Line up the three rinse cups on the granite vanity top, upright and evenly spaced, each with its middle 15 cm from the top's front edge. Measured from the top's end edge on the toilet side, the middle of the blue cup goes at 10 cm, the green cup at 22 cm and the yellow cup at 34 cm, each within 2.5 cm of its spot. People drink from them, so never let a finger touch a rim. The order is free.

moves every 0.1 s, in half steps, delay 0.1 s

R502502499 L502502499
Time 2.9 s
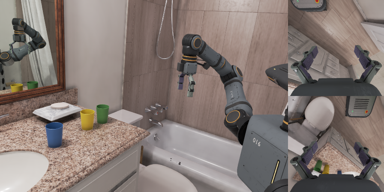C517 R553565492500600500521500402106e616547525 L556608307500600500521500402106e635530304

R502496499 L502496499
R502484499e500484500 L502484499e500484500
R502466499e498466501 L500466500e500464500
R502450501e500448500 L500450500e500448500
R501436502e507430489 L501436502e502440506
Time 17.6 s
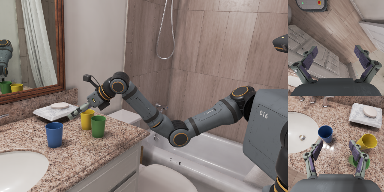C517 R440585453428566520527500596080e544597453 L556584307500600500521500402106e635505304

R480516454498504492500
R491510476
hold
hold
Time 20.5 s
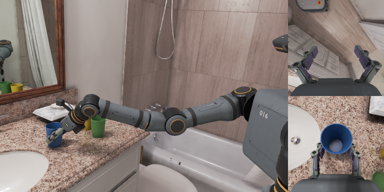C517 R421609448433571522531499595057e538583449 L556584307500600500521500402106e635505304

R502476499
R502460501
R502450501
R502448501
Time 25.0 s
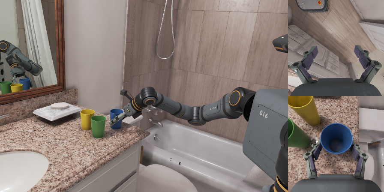C517 R476609500437571533546500589080e578601515 L556584307500600500521500402106e634505304

hold
R508492498
R519482492
R533462484
R547444475
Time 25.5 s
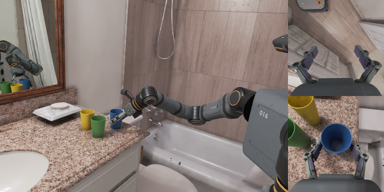C517 R477608500437571533546500589080e578600516 L556584307500600500521500402106e634505304

R542428473499502498500
R524420474499506496500
R488420481497508497500
R451428490496510495500
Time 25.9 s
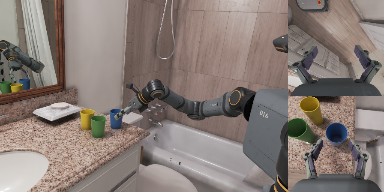C517 R483598496438571534547500588080e576596518 L557583308500600500521500402106e634505304

R424438496496512493500
R408442499495514491500
R402452492495516491500
R402464479495518491500
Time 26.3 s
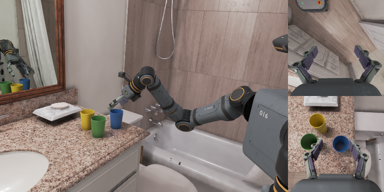C517 R471586495444575535554501584080e553601491 L556584308500600500521500402106e634505304

R409488463495518491500
R421510446495520491500
R438526441495520491500
R454530445496516493500
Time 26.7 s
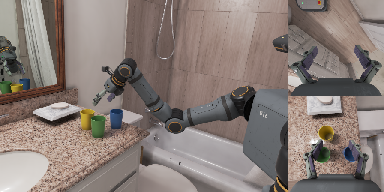C517 R457583491452579537561500579080e543594476 L556584307500600500521500402106e635505304

R471526459496512495500
R484516476498506499500
hold
hold
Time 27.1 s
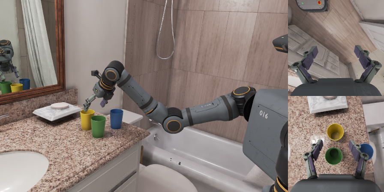C517 R451588483458582539568499573080e540589466 L556584307500600500521500402106e635505304

hold
R502502499
R502504499
R497520505
R491538513
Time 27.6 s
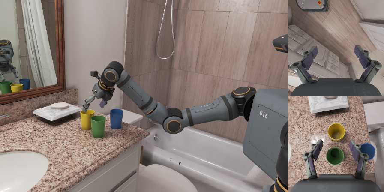C517 R451588483458582539568500574080e540590466 L556584307500600500521500402106e635505304

R484562522
R476576526
R475580526
R475574526
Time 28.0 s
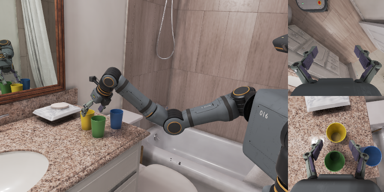C517 R448596486458582539568500573080e541592468 L556584307500600500521500402106e635505304

R476562526
R480550523
R486538517
R491524511501500502494
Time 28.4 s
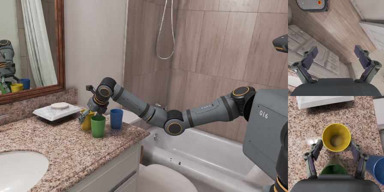C517 R444607490458582539568500573080e542593470 L556584307500600500521500402106e635505304

R494514508
R497508505
hold
hold
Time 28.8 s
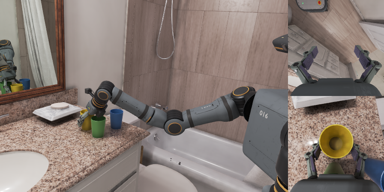C517 R442610491458582539568500573074e542593470 L556584307500600500521500402106e635505304

hold
R502500499500500500479
hold
hold
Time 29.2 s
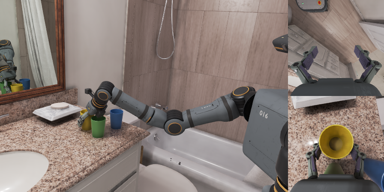C517 R442610491458582539568500573069e542594470 L556584307500600500521500402106e635505304

hold
hold
hold
R502492499
R502474499
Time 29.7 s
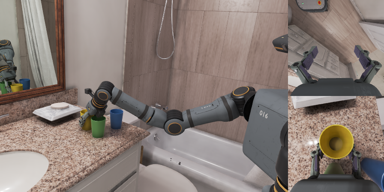C517 R442610491458582539568500573057e542593470 L556584307500600500521500402106e635505304

R498460492500498500500
R493454483500496500500
R490464480
R493478485
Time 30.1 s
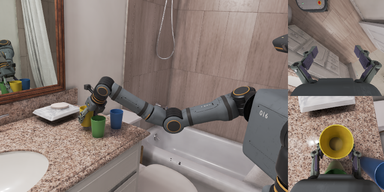C517 R441604490457582539567500574057e540591469 L556583307500600500521500402106e635505304

hold
hold
hold
hold
R491494484500496500500
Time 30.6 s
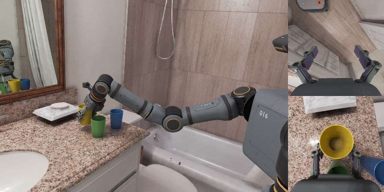C517 R441602488457582539567500575057e539589468 L556583307500600500521500402106e635505304

R481490464500492500500
R467488431500488500500
R463494405500484500500
R474496385501480502500
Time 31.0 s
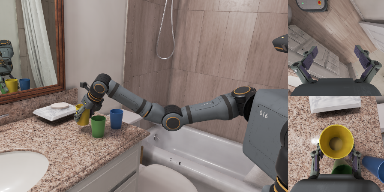C517 R438601484456582537564499577057e538586465 L556583308500600500521500402106e635505304

R495498374499476502500
R521500381499476502500
R541506394498480501500
R547518413499484498500
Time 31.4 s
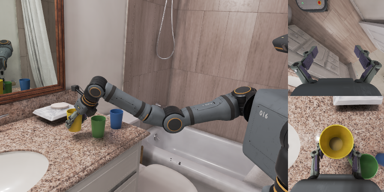C517 R435601464451581532555500584057e538585455 L556584307500600500521500402106e635505304

R544528430499488498500
R532540453499492498500
R520546471
R511542488
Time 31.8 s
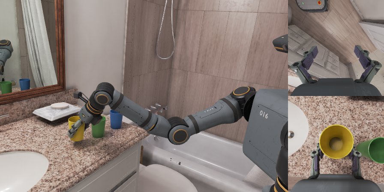C517 R442604451449582528548500588057e542594449 L556584307500600500521500402106e635505304

R507534496500498500500
R504520499
hold
hold
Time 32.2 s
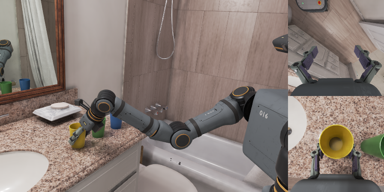C517 R443610450449582527547500588057e545598449 L556584307500600500521500402106e635505304

hold
R502502501500500500523
hold
hold
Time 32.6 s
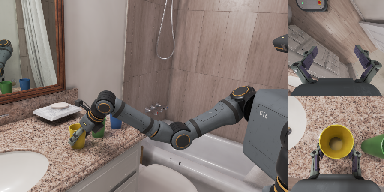C517 R443610450449582527546500589059e545598449 L556584307500600500521500402106e635505304

hold
hold
hold
R502498499
R511484497
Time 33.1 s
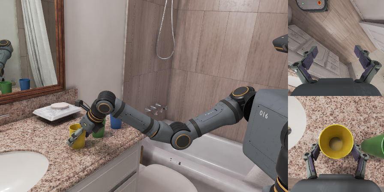C517 R443610450449582527546500589080e545598449 L556584307500600500521500402106e635505304

R522466489
R535440483
R544418478
R544396478
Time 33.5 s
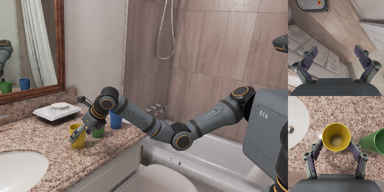C517 R447604448449582527546500589080e545598448 L556584307500600500521500402106e635505304

R538382480499500498526
R526376488
R515380495
R508398500
